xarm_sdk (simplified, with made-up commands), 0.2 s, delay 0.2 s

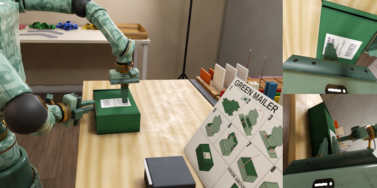R 384 -35 81, 76 64 -14, 17 0 99, 15. L 517 -18 93, 5 -2 -100, -100 0 -5, 0. Base. Camera 357 -1014 542, 20 90 -39, 98 -20 4
right.set_servo_cartesian([384.0, -35.4, 81.3, 97.8, -6.1, 129.3])
right.set_gripper_position(117)
left.set_servo_cartesian([517.2, -18.2, 92.7, -177.3, -1.3, -90.2])
left.set_gripper_position(0)
base.move(0.0, 0.0, 0.0)

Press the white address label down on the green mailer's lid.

right.set_servo_cartesian([385.2, -35.4, 81.5, 97.8, -6.0, 129.2])
left.set_servo_cartesian([461.0, -18.5, 88.1, -177.8, -1.3, -90.3])
base.move(-0.2, 0.1, 0.0)
